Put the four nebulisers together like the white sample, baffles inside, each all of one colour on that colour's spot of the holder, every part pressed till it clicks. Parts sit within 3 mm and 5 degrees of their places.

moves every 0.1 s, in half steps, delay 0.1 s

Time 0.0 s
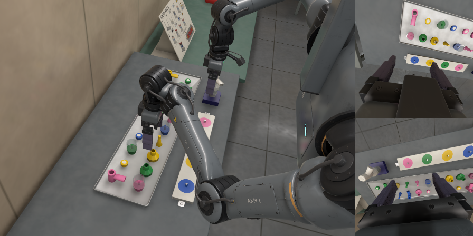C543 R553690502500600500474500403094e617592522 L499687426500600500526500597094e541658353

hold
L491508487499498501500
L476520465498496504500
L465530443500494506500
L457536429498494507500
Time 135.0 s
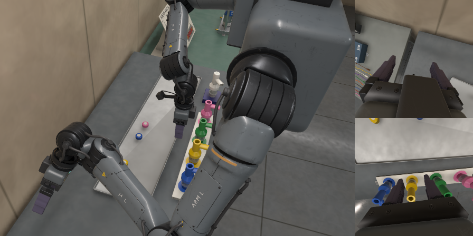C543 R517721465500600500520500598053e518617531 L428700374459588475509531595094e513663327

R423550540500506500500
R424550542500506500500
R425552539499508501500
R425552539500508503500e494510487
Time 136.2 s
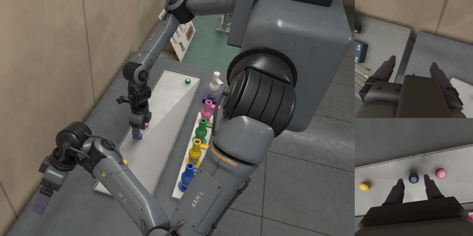C543 R484744483500600500530500595053e517623526 L428700374459588475509531595094e513662327

hold
R500516500500500500460
R500530500501500499460
R501524499501500499460
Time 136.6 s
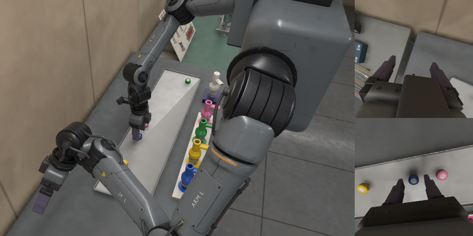C543 R484748483500600500530500596053e516626524 L428700374459588475509531595094e513662327

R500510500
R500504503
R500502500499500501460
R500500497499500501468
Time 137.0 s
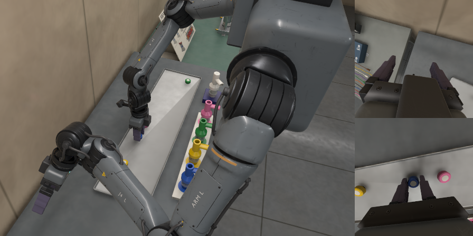C543 R484749483500600500530500595028e517626524 L428700374459588475509531595094e513662327

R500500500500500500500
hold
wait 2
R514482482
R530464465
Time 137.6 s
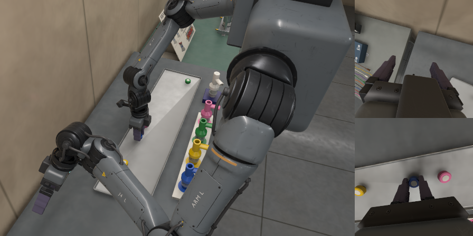C543 R485748481500600500530500595027e517626525 L428700374459588475509531595094e513662327

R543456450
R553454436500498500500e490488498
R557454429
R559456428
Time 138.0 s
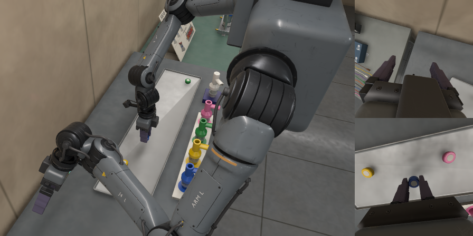C543 R494739470499600500529500596029e515623525 L428700374459588475509531595094e513663327

R558458431500498497500
R560458429
R559458428500498500500
R559458428
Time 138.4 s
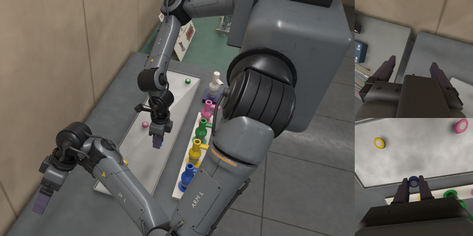C543 R509728453500600500528500596027e512625519 L428700374459588475509531595094e513663327

R559458428e470508441
R559458428e465502429
R559460428500498500500e453484410
R560464429e447466394
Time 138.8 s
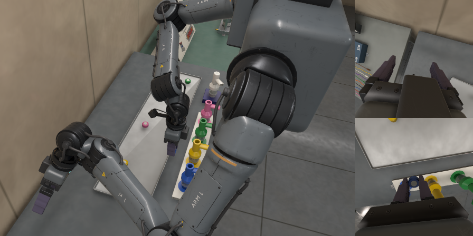C543 R520720438499600500527500596027e504625503 L428700374459588475509531595094e513663327

R552470439501498499500e459470399
R543480450e471472412
R528492466e486484440
R517500480e494498470
